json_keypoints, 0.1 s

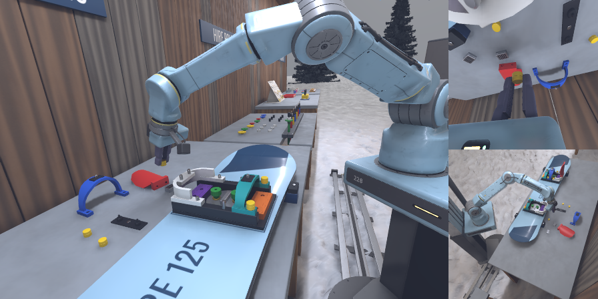R 735 -172 131, 23 -25 -94, 76 66 1, 15. Base. Camera 715 425 325, -25 -92 -30, -96 28 -7
{"arm": {"points": [706.8, -141.2, 243.4, 721.4, -183.1, 130.5, 748.0, -160.1, 130.9]}, "base": [0.0, 0.0, 0.000]}

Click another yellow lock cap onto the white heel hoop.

{"arm": {"points": [660.9, -118.8, 260.7, 679.7, -158.0, 147.9, 700.5, -138.0, 148.1]}}
